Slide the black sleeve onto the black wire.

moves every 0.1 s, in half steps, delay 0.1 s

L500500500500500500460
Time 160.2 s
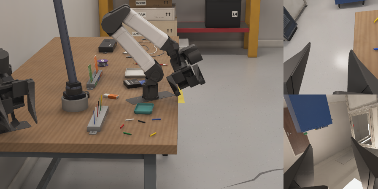C519 R414629558555529422582499557075 L540631653520537409407537495075

L497508497507504497460
L491522493519510494462
L483536485532518489500
L471544477541528484500
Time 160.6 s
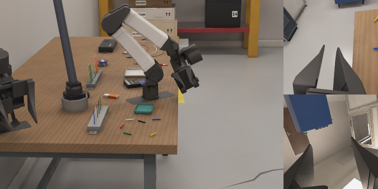C519 R414629558555529422582499557075 L539633653517539410407537498023

L467546472548534479500
L467544472548538474500
L465544473549540472500
L467544477548540470500
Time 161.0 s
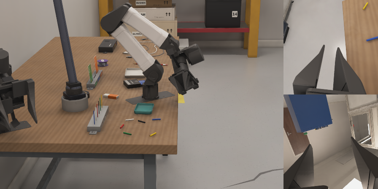C519 R414629558555529422582499557075 L534637649507551414411543518023

L467542481548540468500
L468540485545540467500
L470538488544542465500
L471534492542542466500
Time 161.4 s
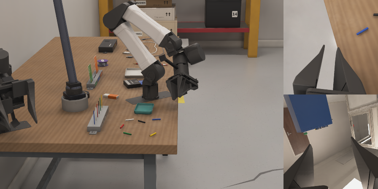C519 R414629558555529422582499557075 L528642645498565424423548543023

L470530495542544464500
L471528497541544462500
L471524499538544459500
L472520500536544460500
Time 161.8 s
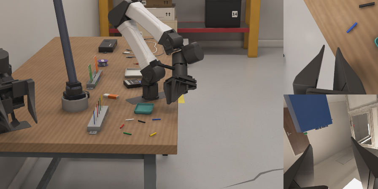C519 R414629558555529422582499557075 L521645643493577437444550567023

L475518503535544458500
L478514504532544457500
L483508505532546455500
L484504504529546454500
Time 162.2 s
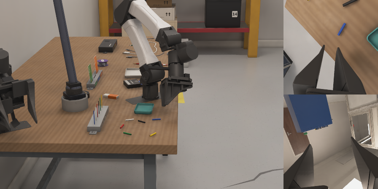C519 R414629558555529422582499557075 L517647642494584446465548580023

L487502505526546453500
L489500504525546454500
L489498504524546452500
L489498504522546452500
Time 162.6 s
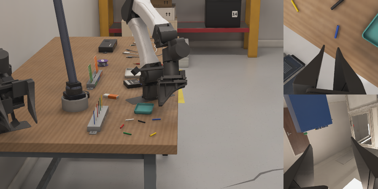C519 R414629558555529422582499557075 L513647642500590456495544590023

L490496502519546451500
L489494500517546450500
L491492499514546449500
L490490497514546449500
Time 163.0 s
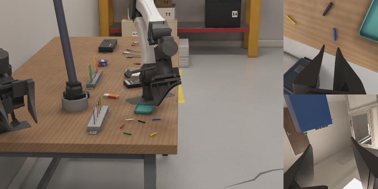C519 R414629558555529422582499557075 L509647642508591460522537590023

L491488495512546448500
L491488493510544449500
L491486493509544447500
L490486491507544448500
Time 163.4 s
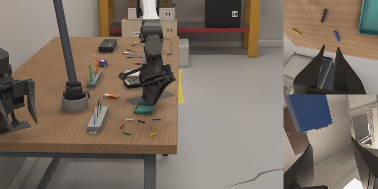C519 R414629558555529422582499557075 L506646641516590461544529585023

L489482489505544448500
L488480487503544447500
L485476484499544449500
L481474480494542448500
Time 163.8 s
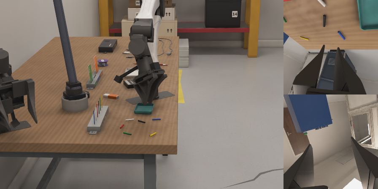C519 R414629558555529422582499557075 L501645640526586457568516572023

L478474478492540454500
L475474475490536459500
L476476477491528467500
L476476477490522476500
